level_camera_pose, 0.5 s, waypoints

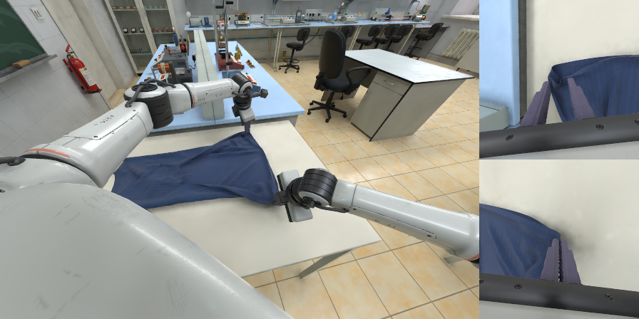R 133 505 285, -9 92 39, 19 40 -90, 3. L 29 449 656, 10 91 40, 37 34 -87, 35. Base. Head 32 46. Camera 1336, 0 72 70, 100 0 0
R533626321491592539519540410003 L507612414510591540537534413035 B500500500 E500500

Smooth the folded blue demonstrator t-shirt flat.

R533626321491591539519540410003 L504612417513591540520537409035
